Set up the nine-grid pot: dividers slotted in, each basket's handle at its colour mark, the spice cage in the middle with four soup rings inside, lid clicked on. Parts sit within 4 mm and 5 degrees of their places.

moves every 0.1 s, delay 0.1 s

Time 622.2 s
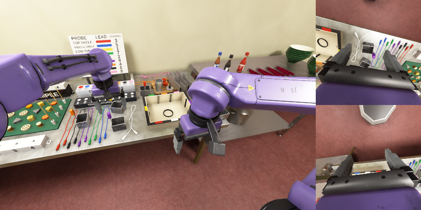C543 R526593303500600500403500475094e609543287 L449600352500600500403500475094e438526271 E485542

hold
B501500497
B503500489
B506500476
L501500501 B509500463
B512499451
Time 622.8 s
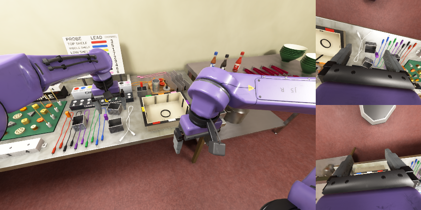C542 R527593303500600500403500475094e609543287 L449600352500600500403500475094e438526271 E485542

R502500500 L502500501 B514499441
L502500501 B517499433
B518499427
B520499421
B521498416
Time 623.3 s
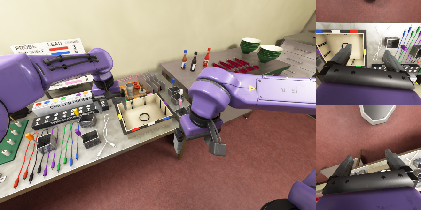C543 R527593302500600500403500475094e609543287 L450600352500600500403500475094e438526271 E485542

R501500500 B522498414
L501500500 B521498414
B520498418
B520498421
B519498427
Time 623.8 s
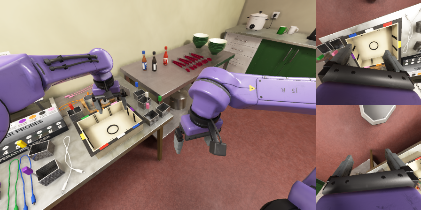C543 R527593302500600500403500475094e609543287 L450600352500600500403500475094e438526271 E485542

B517499434
B514499443
B511499453
L499499498 B509499463
R499500499 B506499475
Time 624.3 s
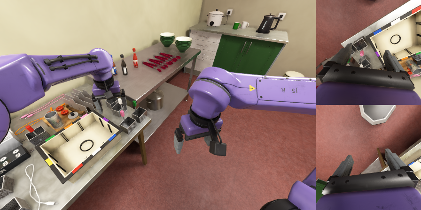C543 R527593302500600500403500475094e609543287 L450600352500600500403500475094e438526271 E485542

L498500499
R498500500 L497500499 B505500501
B513500514
B525500527
R498501504 B536501541
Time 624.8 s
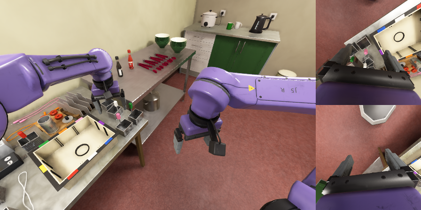C542 R526593303500600501403500475094e608543289 L449600352500600501403500475094e437526272 E485542

B546502553
R497501504 L497503503 B555503563
R497500501 B562504569
L497500500 B568505575
B572505578
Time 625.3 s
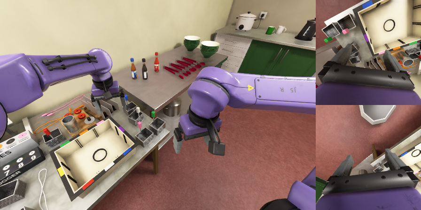C542 R526593303500600500403500475094e608542287 L449600352500600500403500475094e437526271 E485542

B574505579
B573506579
L499500499 B570506577
B566505571
B560504562
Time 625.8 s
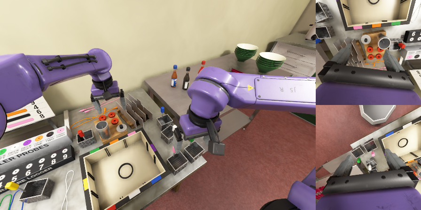C543 R526593303500600500403500475094e609542286 L449601351500600500403500475094e438526270 E485542

B552503554
B542503545
B532502533
L501498497 B521502521
L502498497
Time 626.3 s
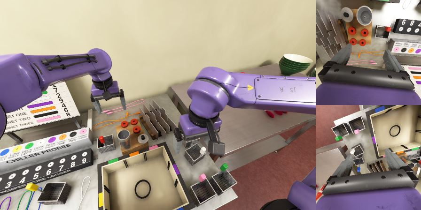C543 R526593302500600500403500475094e609542286 L449601351500600500403500475094e438526270 E485542

R503499497 L504498498
hold
hold
hold
hold
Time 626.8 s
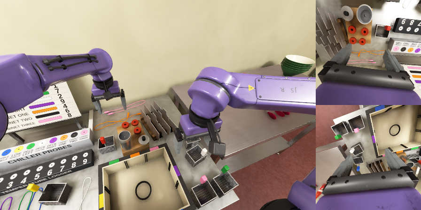C542 R526593303500600500403500475094e609543287 L449600352500600500403500475094e438526271 E485542

hold
hold
hold
hold
hold
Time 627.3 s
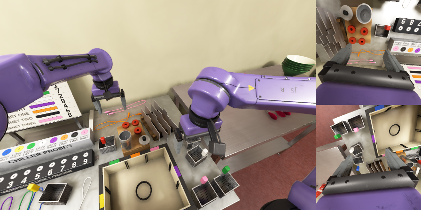C542 R526593303500600500403500475094e609543287 L449600352500600500403500475094e438526271 E485542

B500500500 E501502
E510517
E524541
E536560
E536560
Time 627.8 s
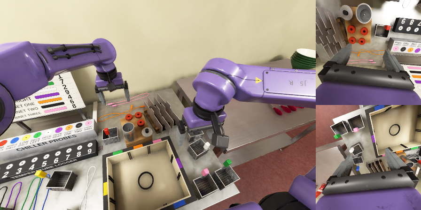C549 R531591302500600500402500482094e612540281 L458598356500600500402500482094e441524276 E489549

hold
hold
hold
hold
hold
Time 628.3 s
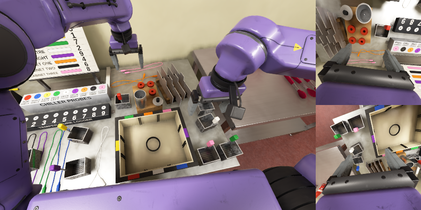C557 R538588301500600500400500490094e617537273 L469595361500600500400500491094e445521283 E494557

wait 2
R500502505500505500460 L493502500
R500504511500511500460 L483505500
R499507518500517500460 L467509501
R498508521500520500469 L453513502
R498509523500522500500 L444516502
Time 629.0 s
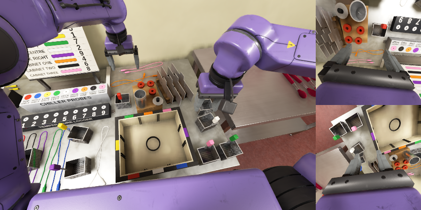C557 R537590306500600500400500507027e615537275 L460598362500600500400500491094e440520283 E494557

R499509524500523500500 L443517502
R499509524500524500500 L454514501
R499509524500524500500 L468509501
R499509524501524500500 L483505500
R500509524501523500500
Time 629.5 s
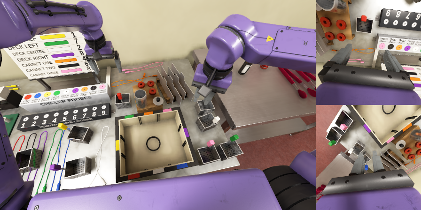C557 R537594316500600499409500542027e612537279 L441603362500600500400500491094e432521284 E494557

R500509524501523500500
R500509524500523500500
R499510524500524500500
R499509524500524500500
R499509524501524500500
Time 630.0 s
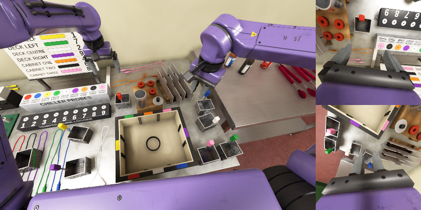C557 R537598327500600499430501571027e609537284 L441603362500600500400500491094e431521284 E494557

R499509524501523500500
R499509523500523500500
R499509523500523500500
R499509524500523500500
R499509524501523500500
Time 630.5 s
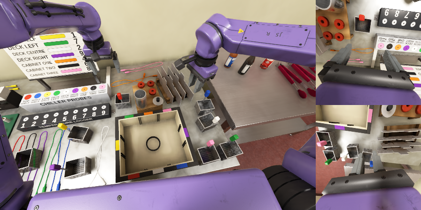C557 R536602337500600499459501591027e604538289 L441603362500600500400500491094e431521284 E494557

R499509524501523500500
R499509524501524500500
R499509524500524500500
R499510524500524500500
R499509524500523500500
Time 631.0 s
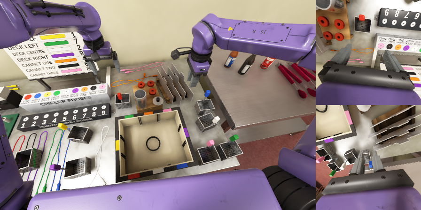C557 R536606348500600499493501600027e600539295 L441603362500600500400500491094e431521284 E494557

R499509523501523500500
R499509524501523500500
R499509523501523500500
R499509524500523500500
R499509524500524500500
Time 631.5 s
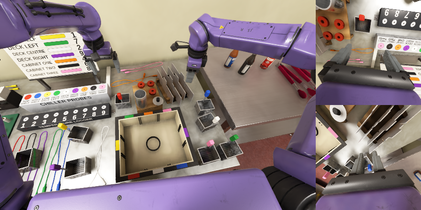C557 R536610358500600500528500596027e594542300 L441603362500600500400500491094e431521284 E494557

R499510524500524500500
R499510524501523500500
R499510524501523500500
R499509524501523500500
R499509524501524500500
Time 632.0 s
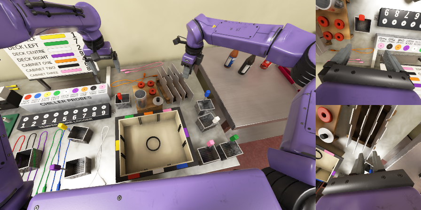C557 R535614369500600500560500580027e588545305 L441603362500600500400500491094e431521284 E494557

R499509524500524500500
R499510524500523500500
R499510523500523500500
R499511523501523500500
R499510522501523500500
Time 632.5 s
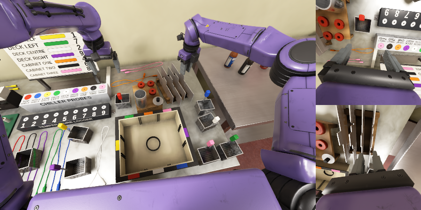C557 R535619379500600499584501554027e580550310 L441603362500600500400500491094e432521284 E494557

R499512518501519500500
R500513513501514500500
R500510508501508500500
hold
hold
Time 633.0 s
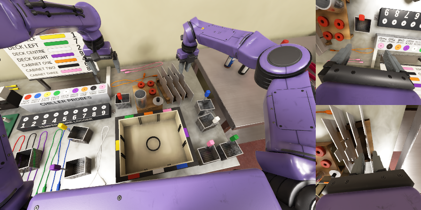C557 R535623385500600500593500536027e575555312 L441603362500600500400500491094e431521283 E494557

hold
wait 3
R500504499
R500510499
R499521499
R499528500500499500500
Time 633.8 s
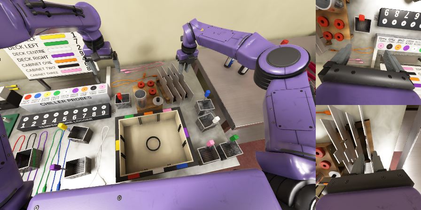C557 R535626385500600500593500536027e575556312 L441603362500600500400500491094e432521284 E494557

R500527500
R500520500
R500511500
hold
hold
